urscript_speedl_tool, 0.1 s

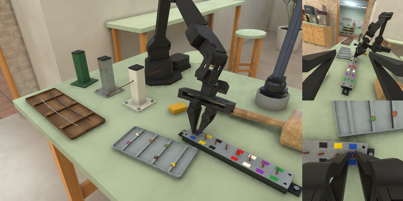R 109 386 495, -22 95 -23, -79 -3 62, 11. L 314 215 295, -82 7 56, 56 -11 83, 66. Camera 419, -2 50 87, 100 5 0

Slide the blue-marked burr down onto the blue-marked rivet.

speedl(in_tool([0.000, 0.000, 0.000, 0.00, 0.00, 0.00]), a=5) # right
rq_move(252) # right
speedl(in_tool([0.000, 0.000, 0.000, 0.00, 0.00, 0.00]), a=5) # left
rq_move(0) # left
